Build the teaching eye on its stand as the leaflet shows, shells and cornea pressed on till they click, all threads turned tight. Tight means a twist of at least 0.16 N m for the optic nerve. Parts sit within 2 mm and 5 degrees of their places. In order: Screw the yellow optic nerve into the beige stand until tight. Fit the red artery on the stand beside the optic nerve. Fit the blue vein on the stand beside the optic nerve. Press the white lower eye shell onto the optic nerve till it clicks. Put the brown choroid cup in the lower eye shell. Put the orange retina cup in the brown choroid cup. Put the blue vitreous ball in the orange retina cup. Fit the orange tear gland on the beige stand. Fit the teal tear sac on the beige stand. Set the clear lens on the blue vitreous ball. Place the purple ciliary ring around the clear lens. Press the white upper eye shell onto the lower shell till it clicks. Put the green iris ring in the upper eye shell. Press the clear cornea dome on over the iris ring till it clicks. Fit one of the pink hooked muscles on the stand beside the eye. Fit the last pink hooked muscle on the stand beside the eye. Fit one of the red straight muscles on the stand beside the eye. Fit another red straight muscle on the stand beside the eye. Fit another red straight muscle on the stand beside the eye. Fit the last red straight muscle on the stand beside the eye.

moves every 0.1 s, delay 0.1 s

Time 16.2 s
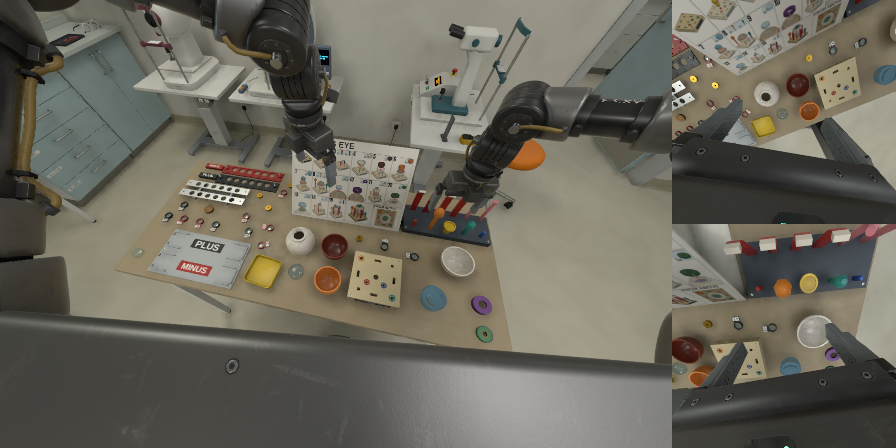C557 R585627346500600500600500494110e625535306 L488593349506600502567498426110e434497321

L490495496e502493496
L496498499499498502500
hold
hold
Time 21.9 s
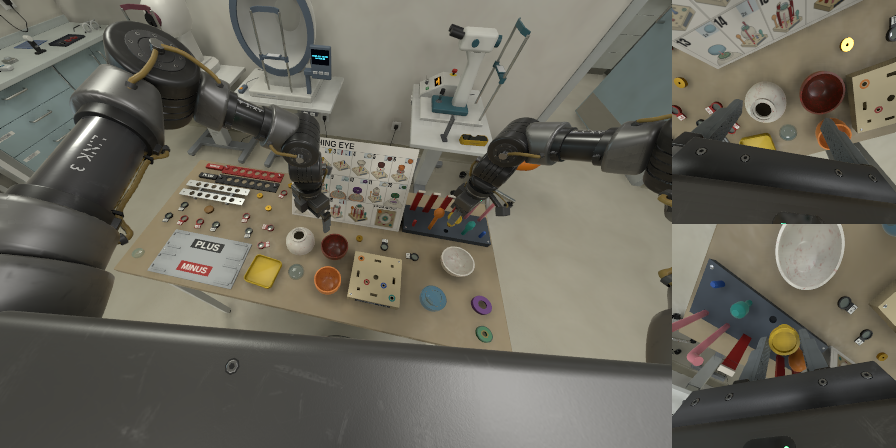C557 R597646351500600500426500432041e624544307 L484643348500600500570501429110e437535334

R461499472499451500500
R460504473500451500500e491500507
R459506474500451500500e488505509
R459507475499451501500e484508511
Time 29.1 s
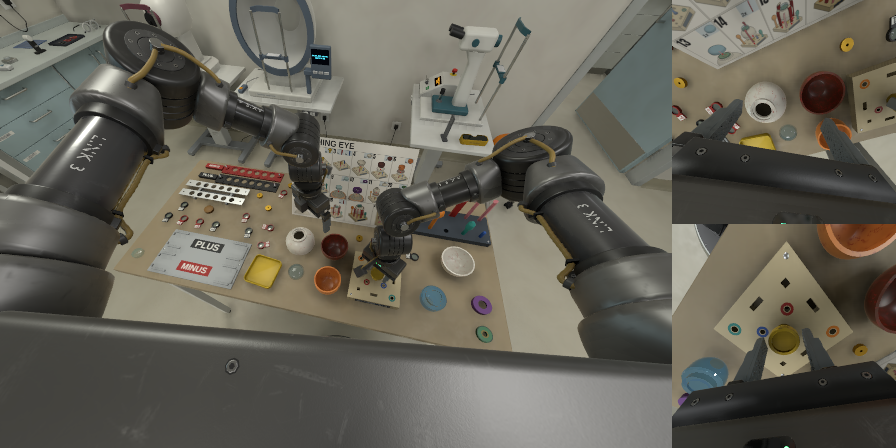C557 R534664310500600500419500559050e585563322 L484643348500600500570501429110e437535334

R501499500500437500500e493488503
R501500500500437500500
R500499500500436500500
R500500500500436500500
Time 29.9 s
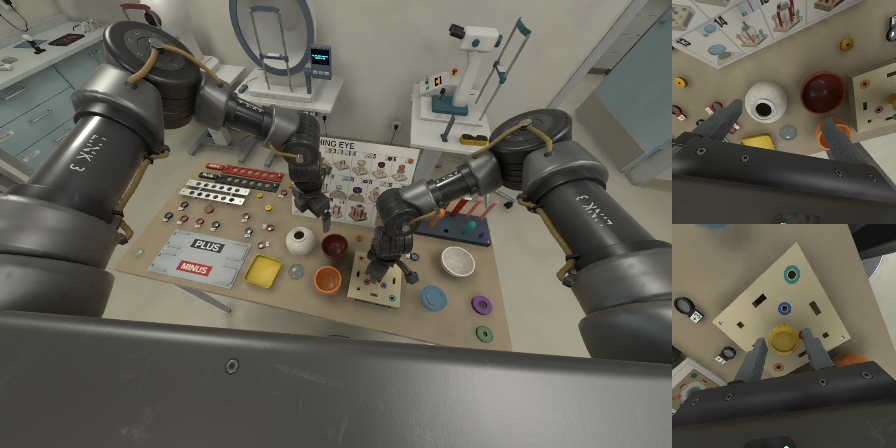C557 R534664310500600500450500414050e581558324 L484643348500600500570501429110e437535334

R500499500500436501500
R500500499499436501500
R500500500500438500500e501501500
R499500501500446500500
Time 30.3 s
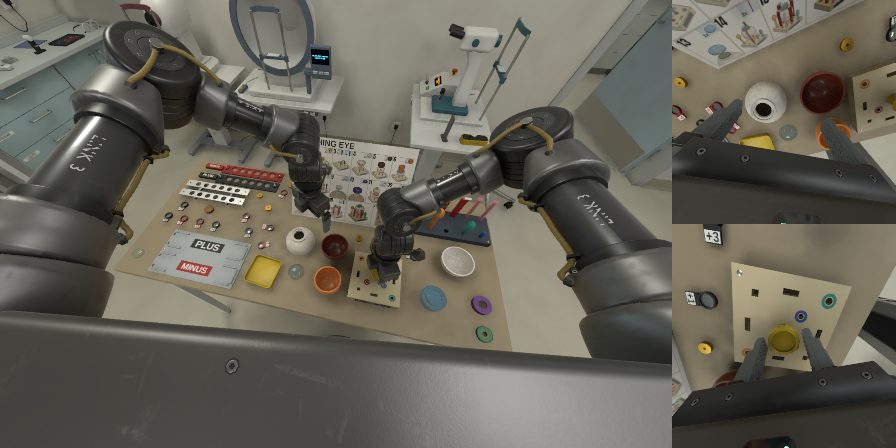C557 R534664311500600499530500405050e581557324 L483643348500600500570501429110e437535334

R499500500500457500483
R500500500500474500500
R500500499500489500500
hold
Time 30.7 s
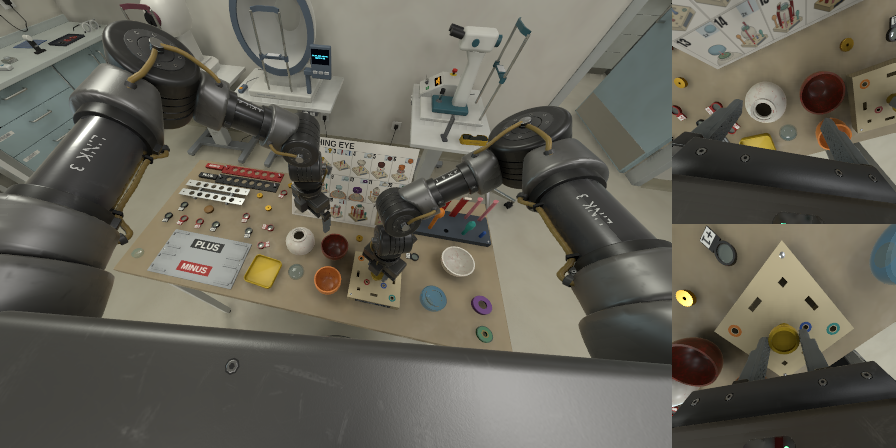C557 R534664311500600500572500431041e581557324 L484643348500600500570501429110e437535334

hold
hold
R500500500500514500500
R500500500500529500500
R500500500500547500500
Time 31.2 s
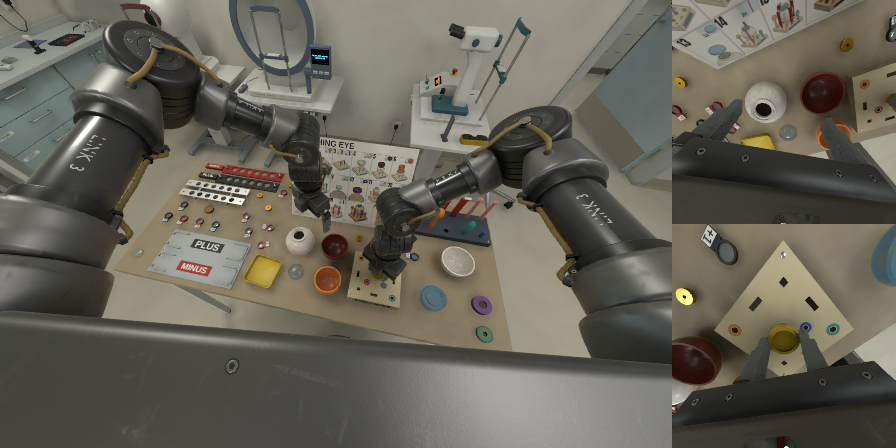C557 R534664311500600500570500428041e581557324 L484643348500600500570500429110e437535334

R500500500500556500500
R500500500500562500500
R500500500500563500500
R500500500500564500500
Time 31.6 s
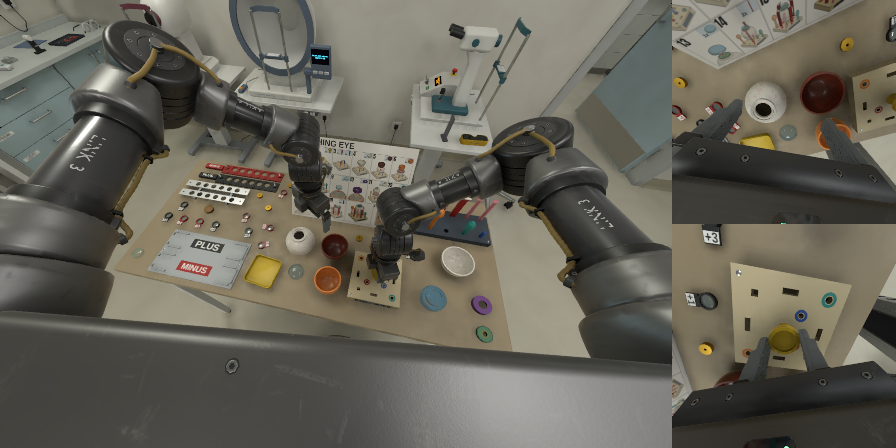C557 R534664311500600500509500400041e584561323 L484643348500600500570500429110e437535334

R500500500500563500500
R500500500500563500500e504509497
R500500500500564500500
R500500500500564500500
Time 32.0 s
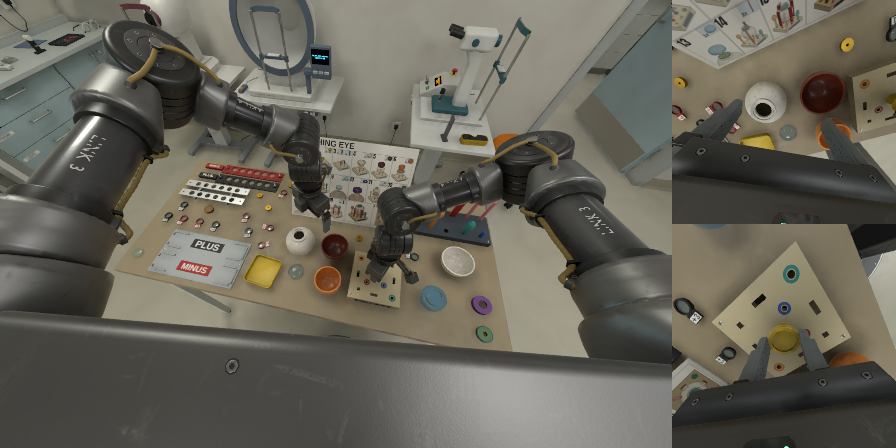C557 R534664311500600500432500426041e587565322 L484643348500600500570500429110e437535334

R500500500500563500500
R500500500500563500500e502508497
R500500501500564500500
R500500501500564500500e498498501
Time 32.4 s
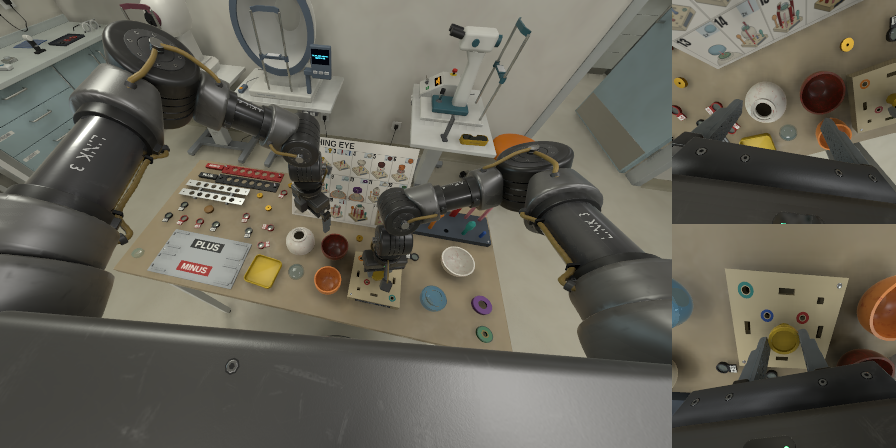C557 R534664310500600500400500501041e588569320 L484643348500600500570500429110e437535334

R500500501500564500500
R500500500500563500500e499500500
R500500500500563500500e501503499
R500500500500564500500e498495502
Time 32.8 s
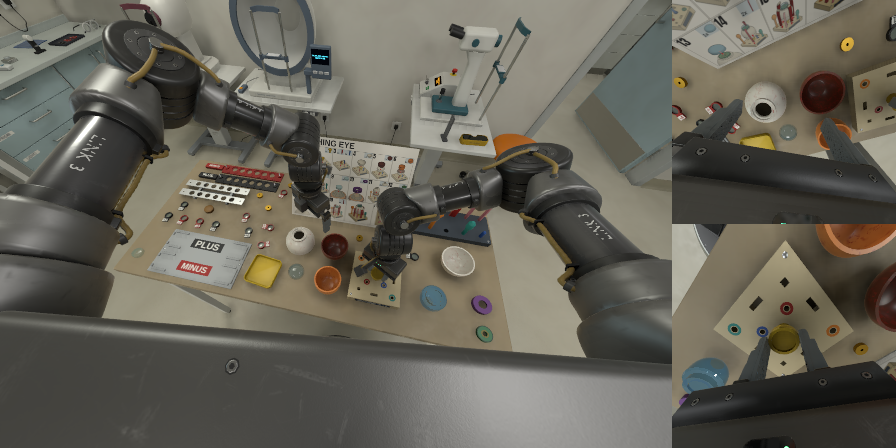C557 R534664311500600500434500575041e588570320 L484643348500600500570501429110e437535334

R500500500500564500500
R500500500500563500500
R500500500500562500500e500498501
R501500500500555500500
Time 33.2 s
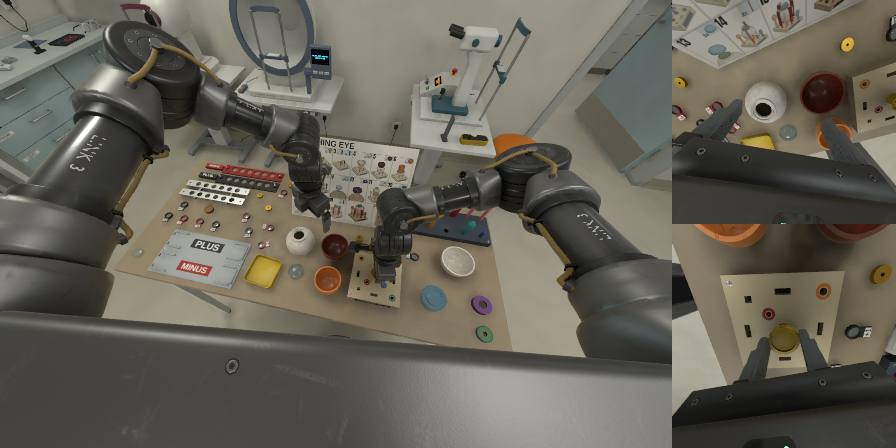C557 R534664311500600500511500599041e588570320 L484643348500600500570500429110e437535334

R500500500500543500510e499495502
R500500500500525500509
R500499500500511500500
hold
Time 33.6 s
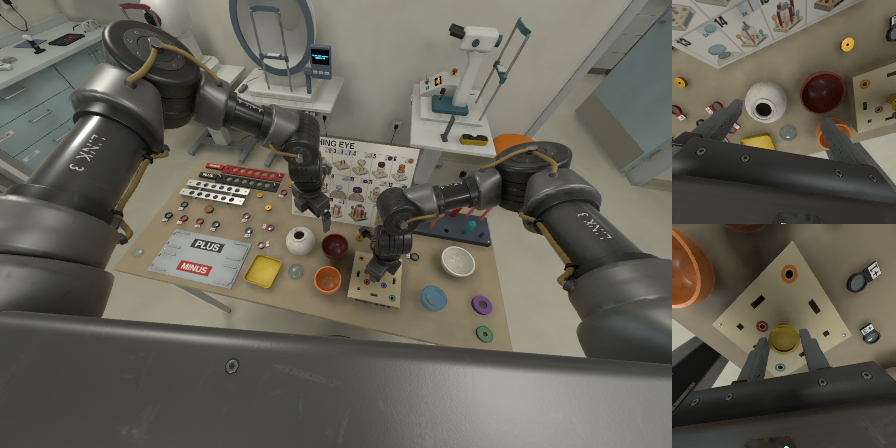C557 R534664311500600500564500577051e588569321 L484643348500600500570500429110e437535334

R500500500500498500500
R500500500500486500500
R500500499500471500500
R500500499500455500500
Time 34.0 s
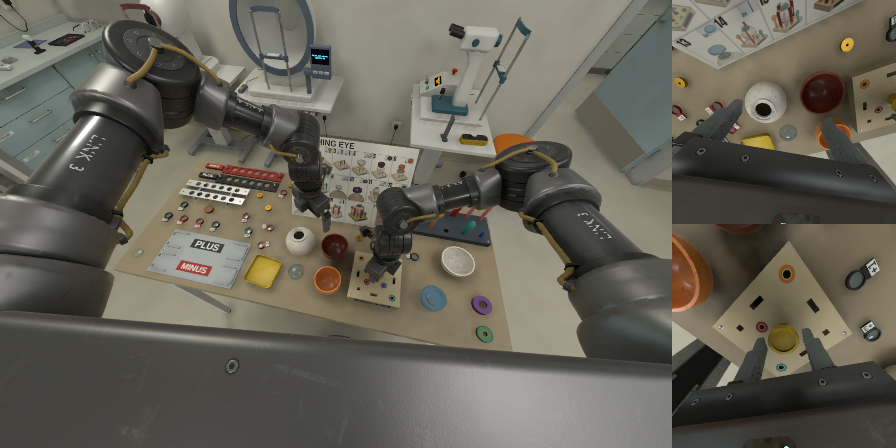C557 R534664311500600500562500579050e588569321 L484643348500600500570501429110e437535334

R500500500500444500500e496490503
R500500500500438500500
R500499500500436500500
R500500499499437500500e495491503
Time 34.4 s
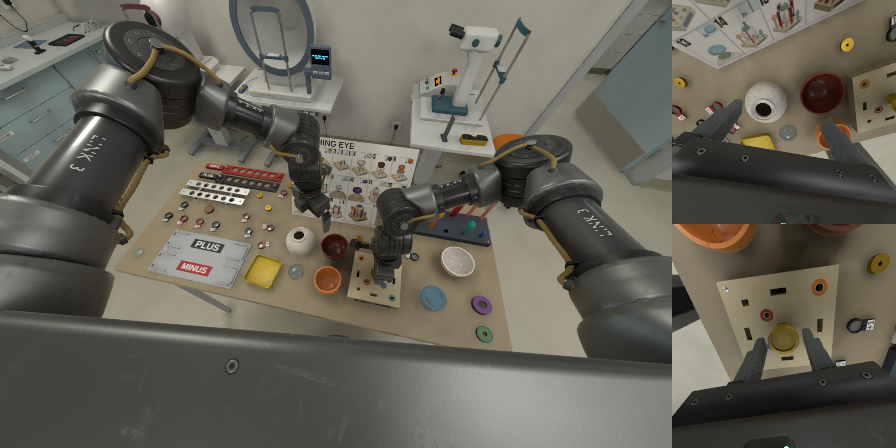C557 R534664311500600501499500600050e586566322 L483643348500600500570501429110e437535334

R500499500500437500500
R500500500500437500500e493488504
R500500500500436500500
R500500500500436500500
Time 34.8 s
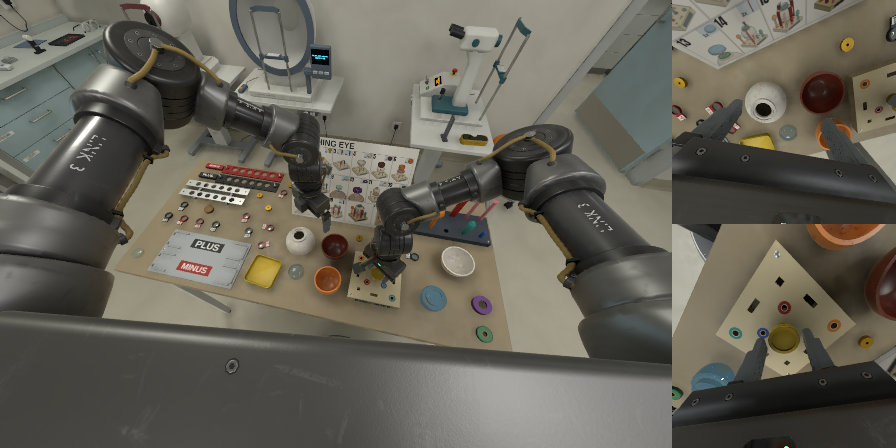C557 R534664311500600500426500567050e584562323 L484643348500600500570501429110e437535334

R500499500500437500500e494488503
R500500500500437500500
R500499500500436500500
R499500499500436500500e501501500
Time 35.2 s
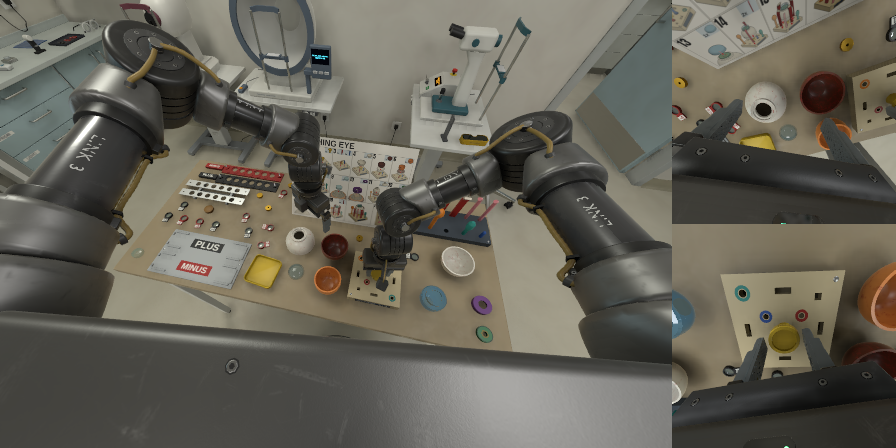C557 R534664311500600500400500490050e581558324 L484643348500600500570501429110e437535334

R500499500500436500500
R500500500500437501500e504502499
R501500501500436500500e502500500
R501500500500437500500
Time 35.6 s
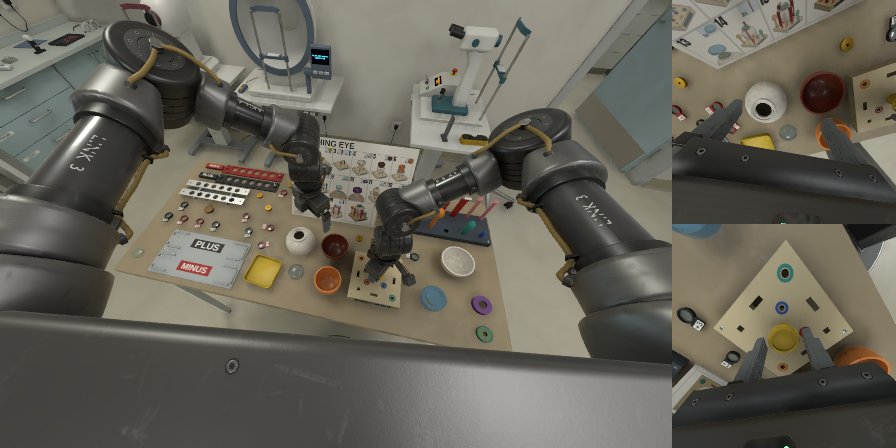C557 R534664311500600500441500419050e581557324 L484643348500600500570501429110e437535334

R500500500500437500500e500500500
R500500500500437500500e500499500
R500500500500438500500
R500500500500445500500
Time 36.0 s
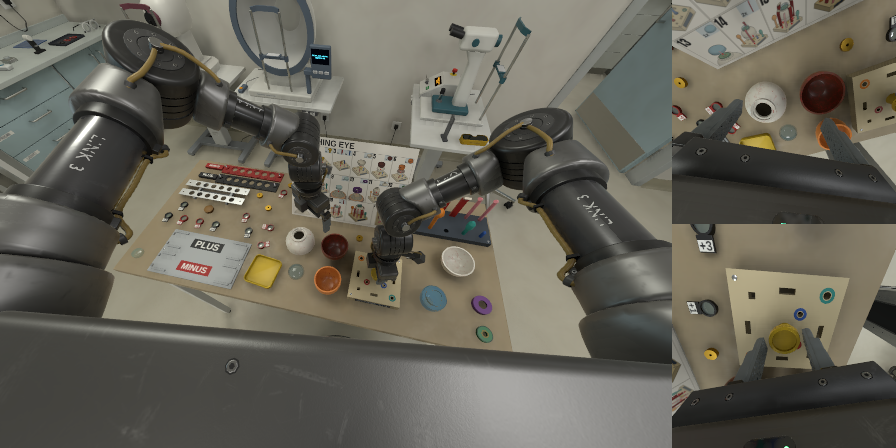C557 R534664311500600500520500402050e582557324 L484643348500600500570500429110e437535334

R500500500500457500483e499500500
R500500499500474500500
R500500499
hold
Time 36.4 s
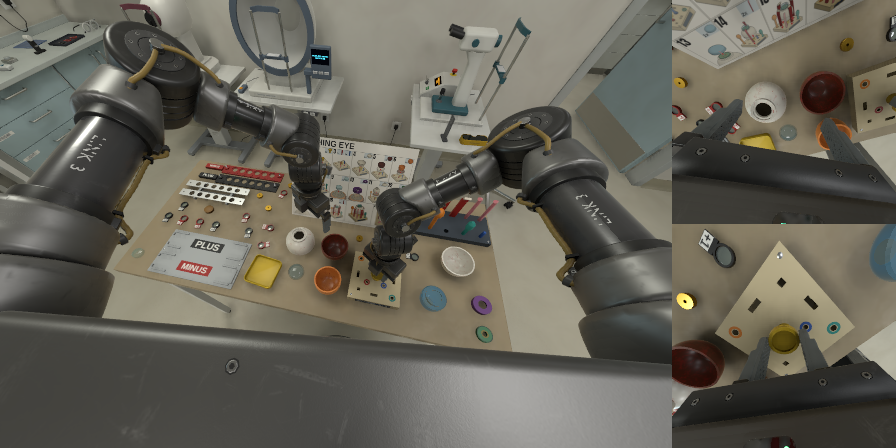C557 R534664311500600500571500430041e581557324 L484643348500600500570500429110e437535334

hold
hold
R500500500500514500490
R500500500500530500500
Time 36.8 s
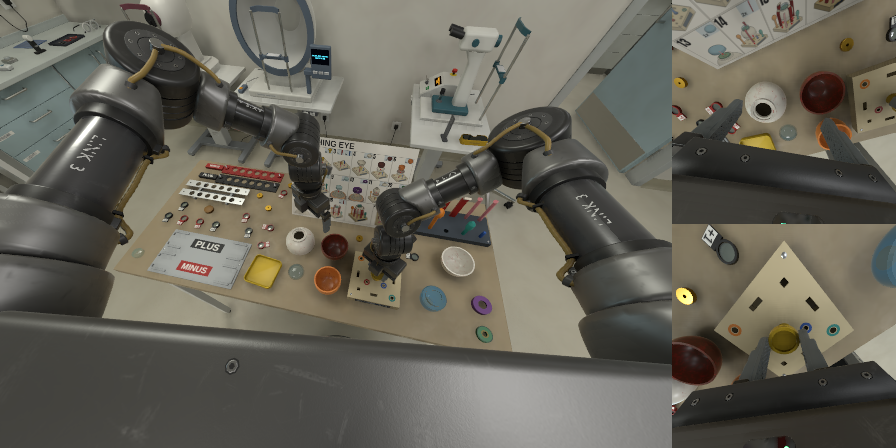C557 R534664311500600500572500431041e581557324 L484643348500600500570501429110e437535334

R500500500500547500500
R500500500500556500500
R500500500500561500500
R500500500500563500500
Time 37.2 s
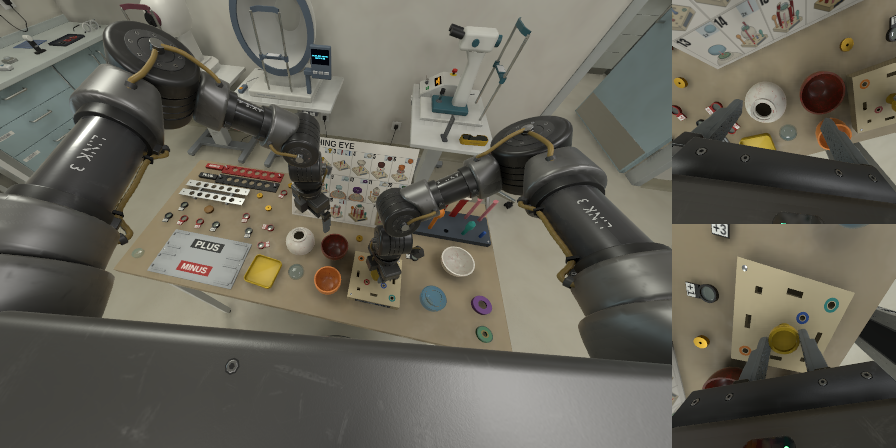C557 R534664311500600500519500402041e583560323 L484643348500600500570501429110e437535334

R500500500500564500500
R500500500500564500500e505509497
R500500500500564500500
R500500500500563500500
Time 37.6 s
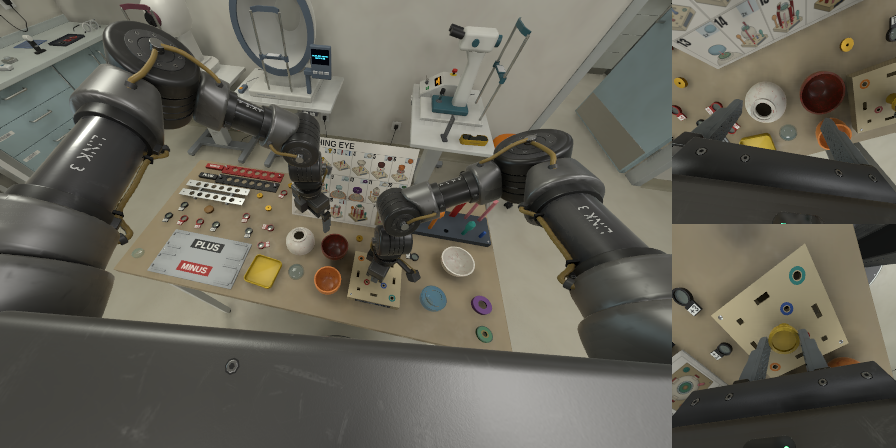C557 R534664311500600500440500420041e586565322 L483643348500600500570501429110e437535334

R500500501500563500500
R500500501500564500500
R500500501500564500500e503508497
R500500501500563500500
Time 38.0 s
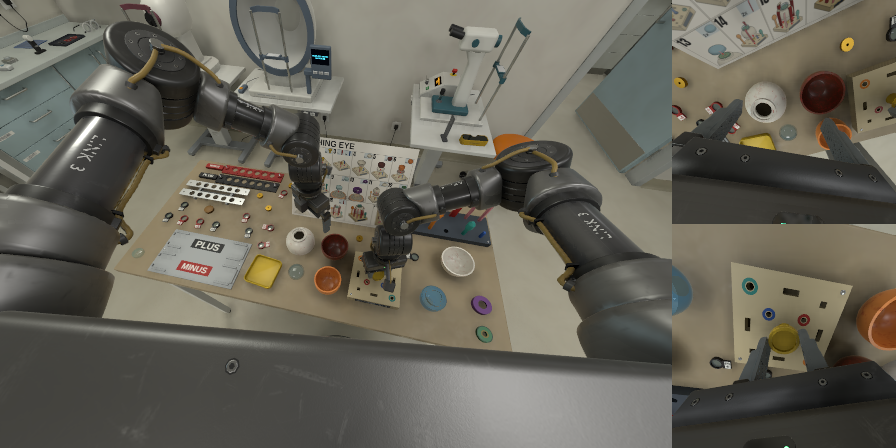C557 R534664311500600500400500491041e588569321 L484643348500600500570501429110e437535334

R500500501500563500500e500500500
R500500501500564500500e499497501
R500500501500564500500
R500500501500563500500e500503499
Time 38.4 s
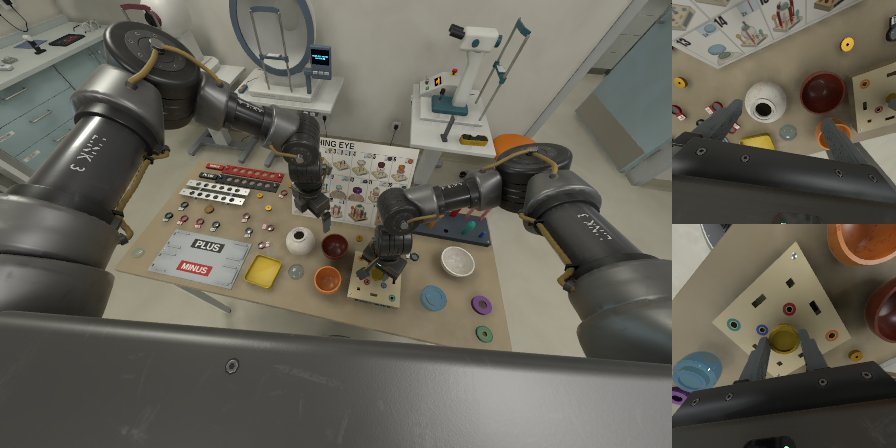C557 R534664311500600500426500567041e588570320 L484643348500600500570501429110e437536334

R501500501500564500500e498498501
R501500500500564499500
R501500500500564499500e500501500
R501500500500562500500e498496501
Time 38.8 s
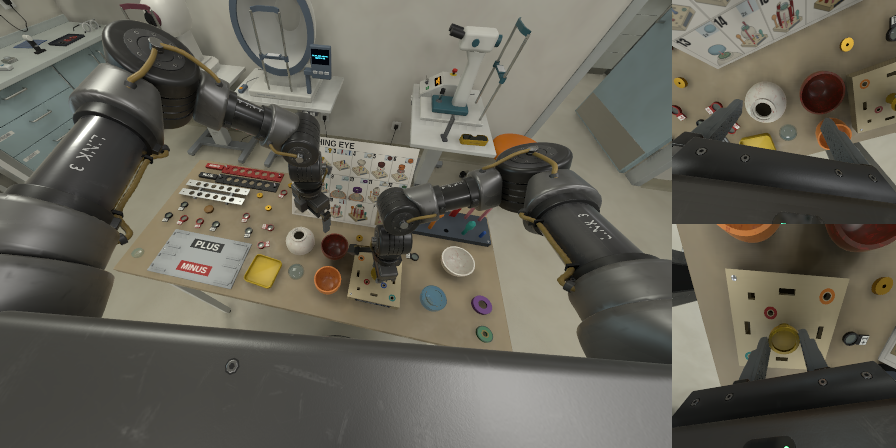C557 R534664311500600500501500600041e588569320 L484643348500600500570501429110e437535334

R501500500500554500500
R501500500500544500510
R501500500500526500500
hold
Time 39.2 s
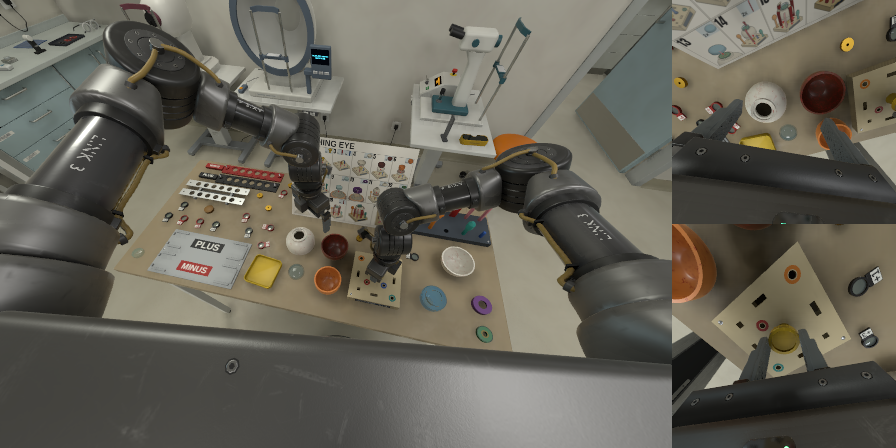C557 R534664311500600500562500578042e588570320 L484643348500600500570500429110e437535334

R500500500500502500500
R499500499500498500500
R499500499500486500500e496495502
R499500499500471500500
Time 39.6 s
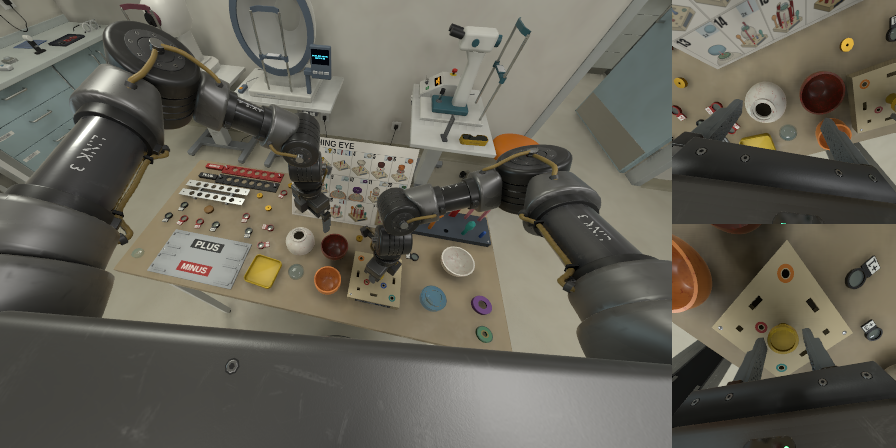C557 R534664311500600500565500576051e588570320 L483643348500600500570501429110e437535334

R500499500500455500500
R500500500500444500500
R500500500500438500500e494489504
R500500500500436500500
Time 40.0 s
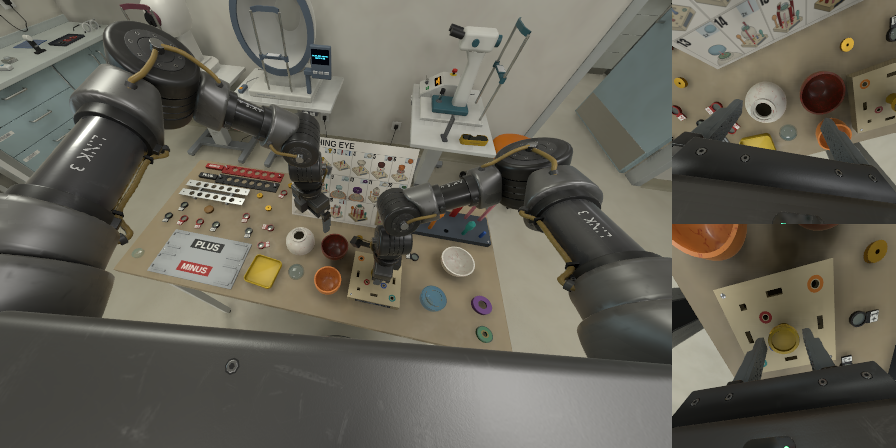C557 R534664311500600500510500599051e587568321 L484643348500600500570501429110e437535334

R500499500500436500500
R500499500500436500500
R500500500500436500500e493487504
R500500499500437500500
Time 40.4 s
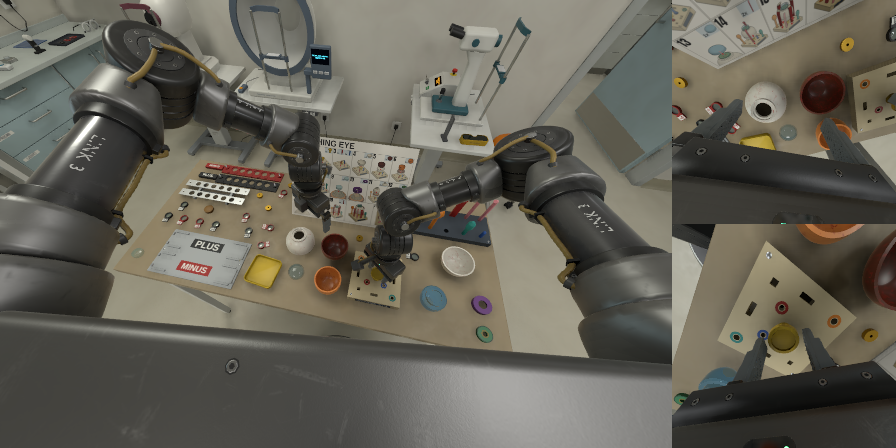C557 R534664311500600500433500574051e585563322 L484643348500600500570500429110e437535334

R500500500500437500500
R500500499500437500500
R499500500500437500500e493489503
R500499500500436500500e495495501
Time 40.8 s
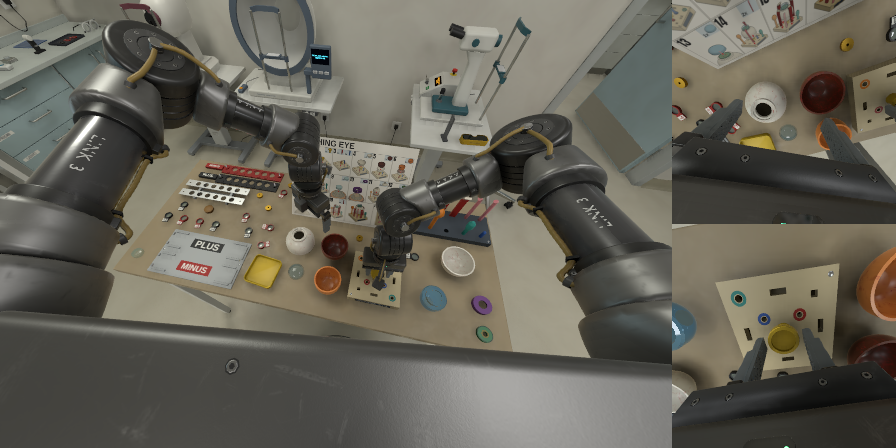C557 R534664311500600500400500500051e582559324 L484643348500600500570500429110e437535334

R500499500500437500500
R501500500500437500500
R501500500500437500500e502500500
R500500500500436501500e505503499
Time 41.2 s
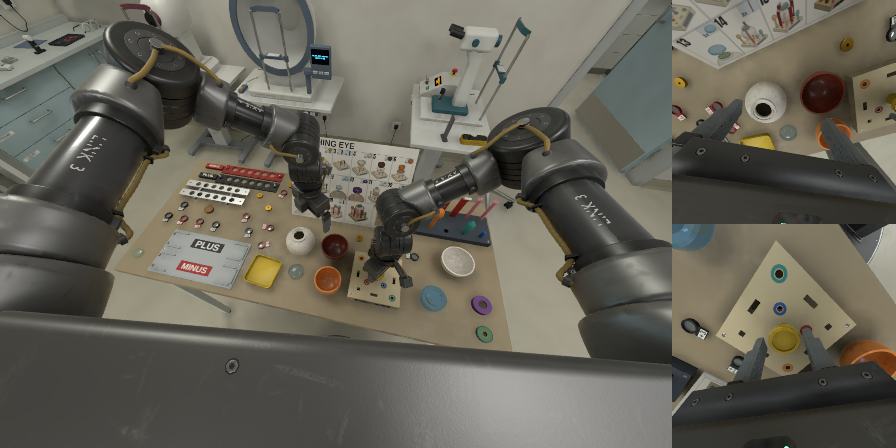C557 R534664311500600500433500426051e581557324 L483643348500600500570501429110e437535334

R500500500500436501500
R500500500500437500500e500500500
R499500500500437500500e500501500
R499500500500438500500
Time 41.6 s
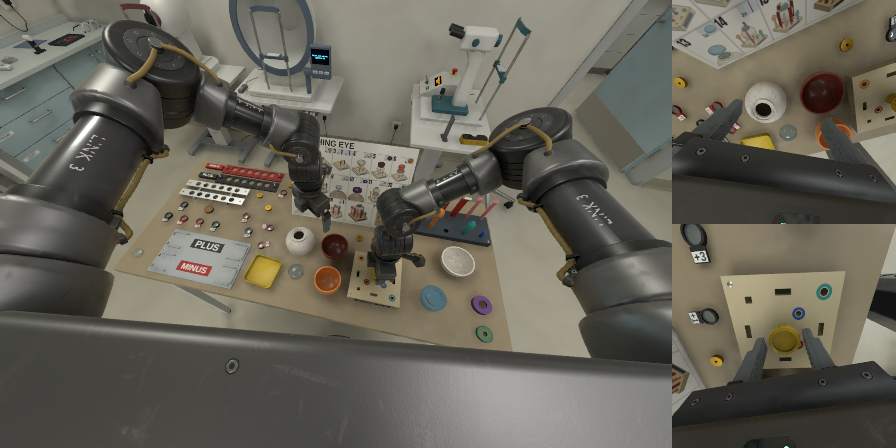C557 R534664311500600500510500400051e581557324 L483643348500600500570501429110e437535334

R500500500500446500500
R500499500500456500482e501503499
R500500499500474500500
R501500499
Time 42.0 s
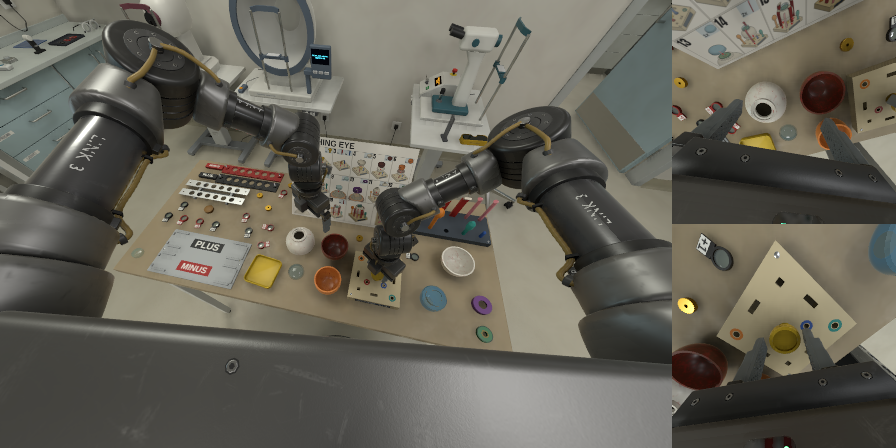C557 R534664311500600500569500428050e581557324 L484643348500600500570500429110e437535334

R501500500500498500500
hold
hold
R500500500500514500500
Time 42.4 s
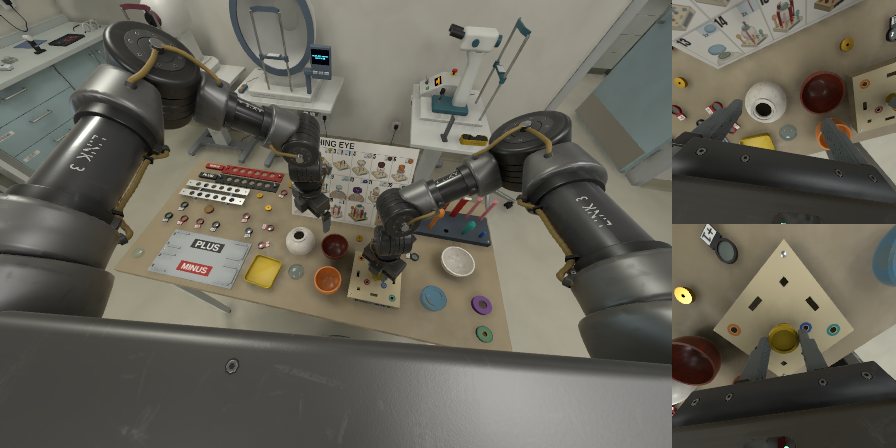C557 R534664311500600500573500431041e582558324 L484643348500600500570501429110e437535334

R500500500500528500490
R500500500500544500500
R500500500500553500500
R500500500500559500500
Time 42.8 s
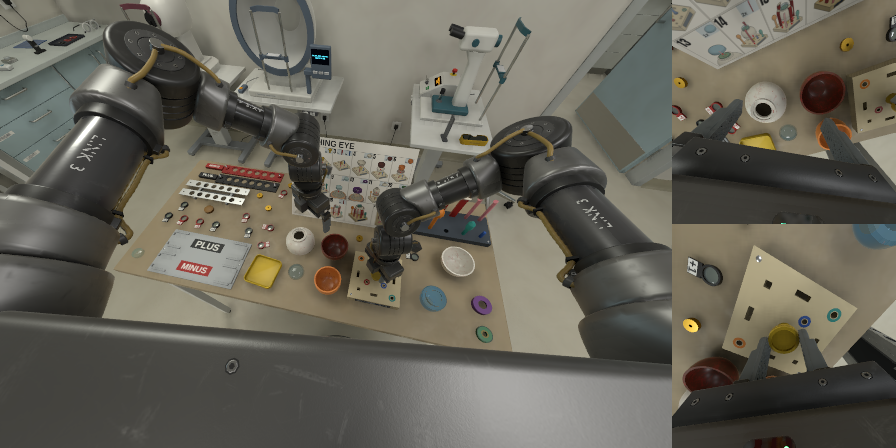C557 R534664311500600500540500408040e583560323 L484643348500600500570500429110e437535334

R500500500500561500500
R500500500500561500500
R500500500500561500500
R500500500500561500500
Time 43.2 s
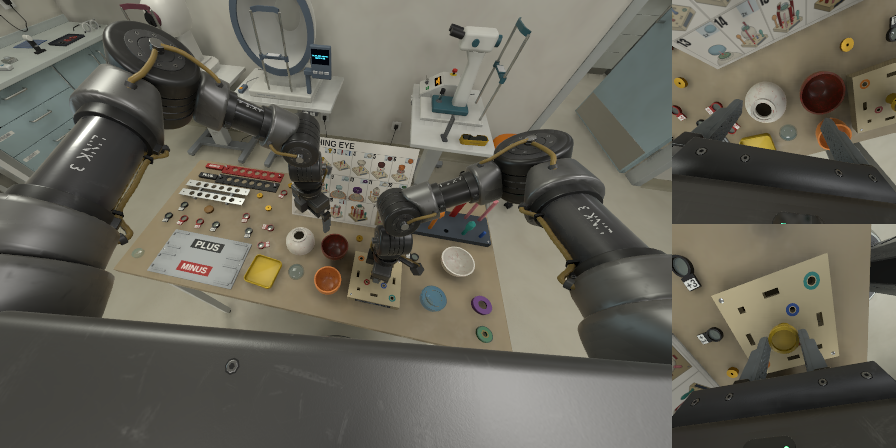C557 R534664311500600500463500407040e586565322 L484643348500600500570500429110e437535334

R500500500500561500500e503509497
R500500500500560500500
R500500500500561499500
R500500500500561499500
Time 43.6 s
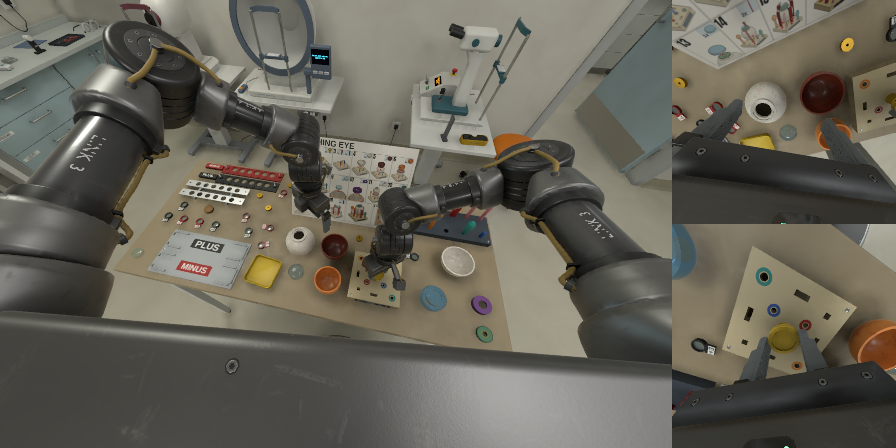C557 R534664311499600500407499462040e588568321 L483643348500600500570501429110e437535334

R500501500500561499500e497499501
R500501500500561500500e497495502
R500501500500559500500
R500501500500548500500
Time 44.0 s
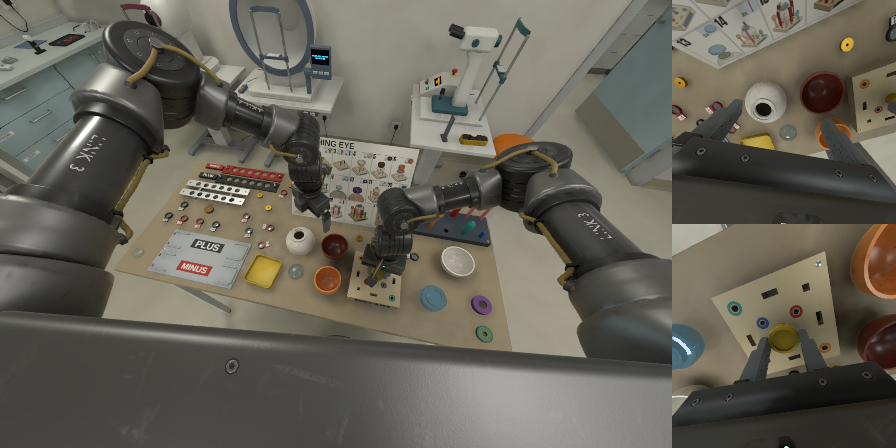C557 R534664311500600500408500540040e588569321 L484643348500600500570501429110e437535334

R500501500500535500500
R500501500500528500500
R500501500500526500500e498497501
R500501500500526500500e496491503
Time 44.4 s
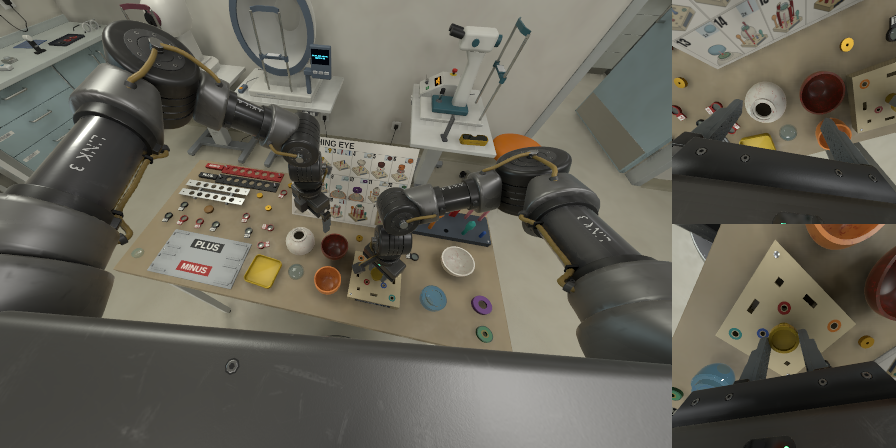C557 R534664311500600500437500578040e588571320 L483643348500600500570501429110e437535334

R500501500500526500500
R500501500500526500500
R500501500500526500500
R500501500500525500500
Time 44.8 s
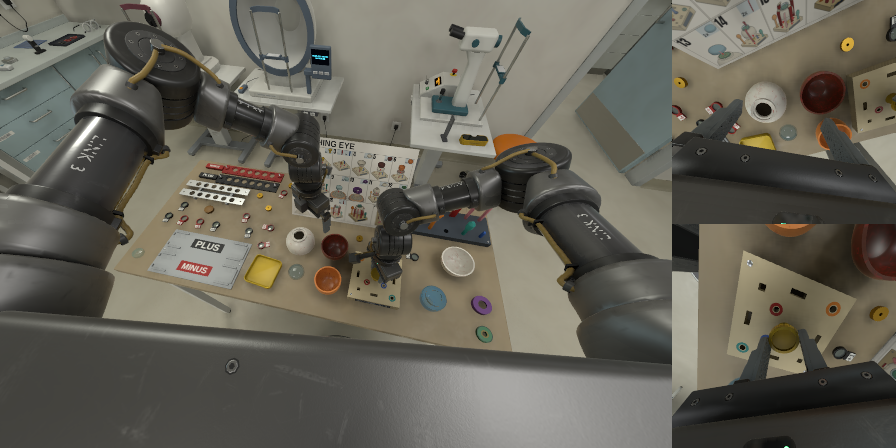C557 R534664311500600500467500594040e588569320 L484643348500600500570500429110e437536334

R500501500500525500500
R500501500500525500500
R500501500500526500500e498496502
R500501500500526500500e496490504
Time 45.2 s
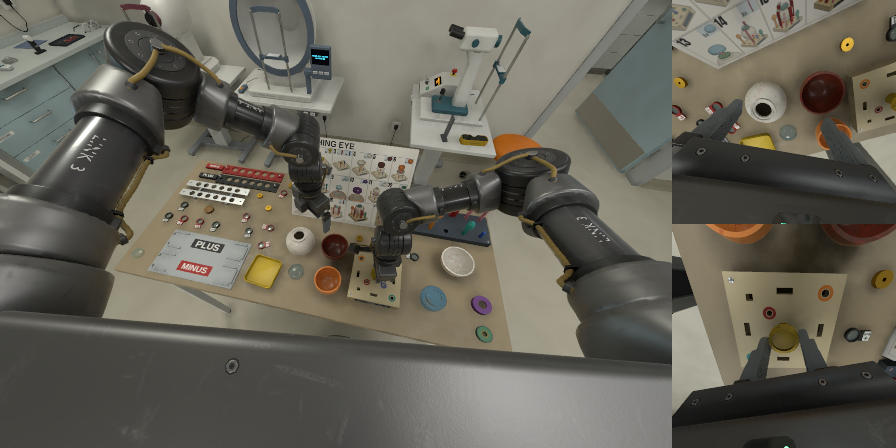C557 R534664311500600500500500600040e589571320 L484643348500600500570501429110e437536334

R500501500500526500500
R500501500500526500500
R500501500500525500500
R500500500500497500500
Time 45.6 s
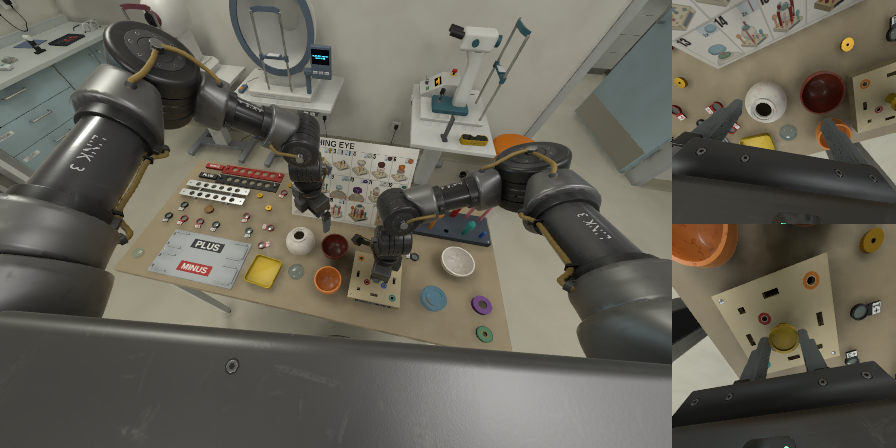C557 R534664311500600500533500594040e588569321 L484643348500600500570500429110e437535334

hold
hold
hold
hold
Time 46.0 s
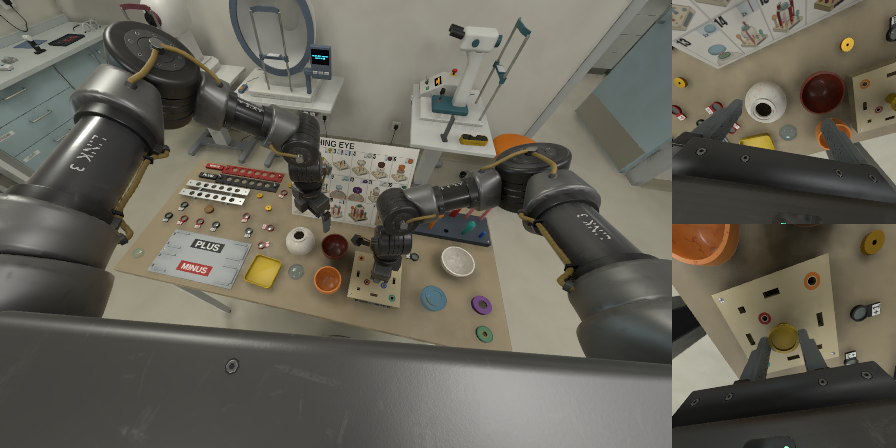C557 R534664311500600500527500596040e588569320 L484643348500600500570501429110e437535334

R500500500500499500512
hold
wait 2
R500499500
R500493500
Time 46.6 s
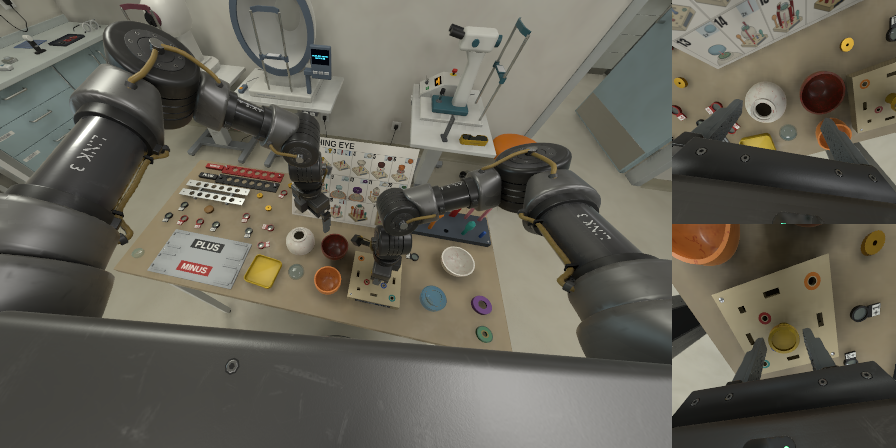C557 R534664311500600500527500596052e588569320 L484643348500600500570501429110e437535334

R501485501
R505479507500502500500
R512479515500504500500
R523483530500510500500e523478498
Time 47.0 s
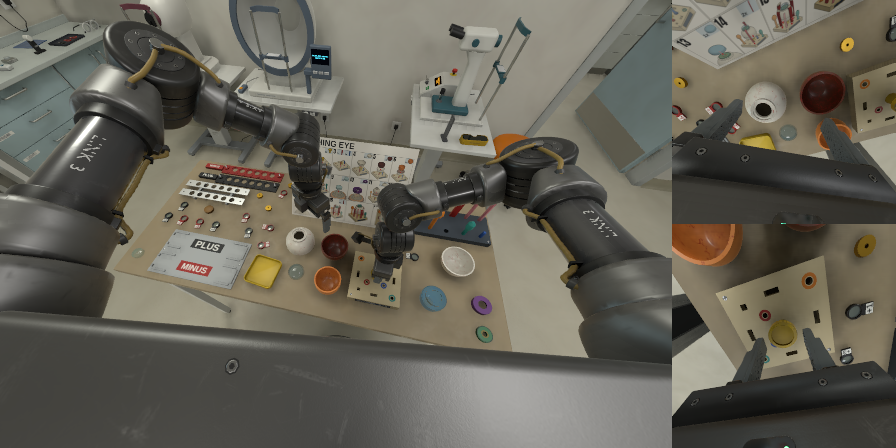C557 R535660311500600500527500596052e589566321 L484643348500600500570500429110e437535334

R532490542500516500474
R539495552500522500500
R541498555500524500500
R541499555500526500500
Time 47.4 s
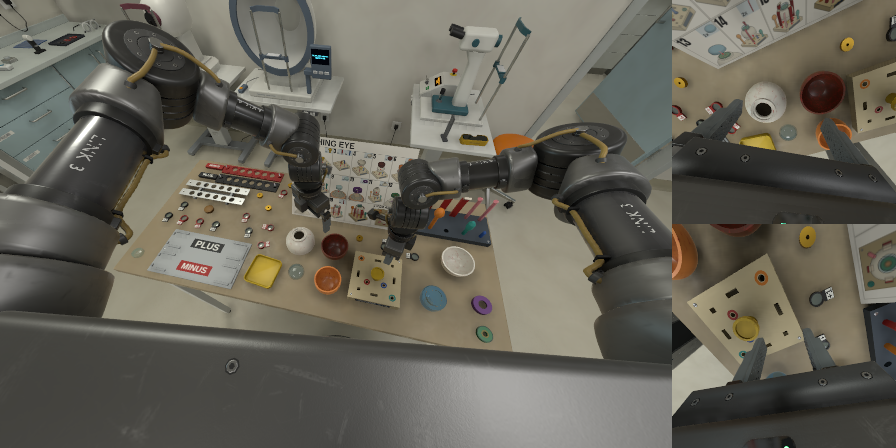C557 R545655326500600500544500590052e599559319 L484643348500600500570501429110e437535334

R541500555500526500500
R541501554501525500500
R540503554501522500500e500498500
R536506547501516500500
